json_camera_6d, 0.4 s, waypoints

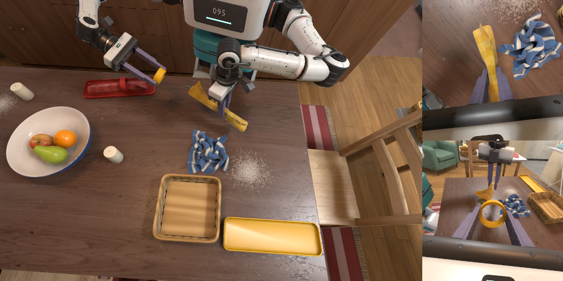R -195 -237 714, 82 50 26, -39 84 -38, 59. L 47 -115 749, 0 45 90, -57 74 -37, 18. Base. Camera 754, 2 -43 -90
{"right": {"position": [-0.195, -0.237, 0.714], "rotation": [0.407, -0.208, -0.889, -0.392, 0.839, -0.376], "gripper": 0.059}, "left": {"position": [0.047, -0.115, 0.749], "rotation": [0.822, 0.510, -0.255, -0.570, 0.736, -0.365], "gripper": 0.018}, "base": [0.000, 0.000, 0.000]}

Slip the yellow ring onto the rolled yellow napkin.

{"right": {"position": [-0.157, -0.225, 0.710], "rotation": [0.343, -0.277, -0.898, -0.367, 0.840, -0.399], "gripper": 0.054}, "left": {"position": [0.057, -0.114, 0.749], "rotation": [0.917, 0.365, -0.158, -0.398, 0.827, -0.398], "gripper": 0.012}, "base": [0.000, 0.000, 0.000]}
